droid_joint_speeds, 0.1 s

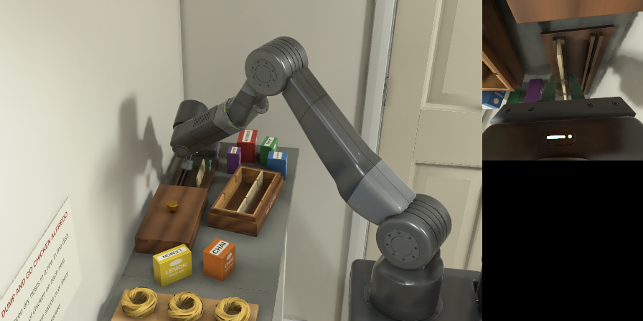R joints 27 58 70 -34 45 86, 586 -423 51, 0 -44 -90, 100 1 -1, 25. Torso joints 511. Base. Camera 236 1139 1051, 13 -84 -52, -99 -16 0

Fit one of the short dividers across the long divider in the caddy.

[0.00, 0.02, 0.01, -0.01, -0.02, 0.02, 0.77, 0.000, 0.000, 0.000, 0.00]
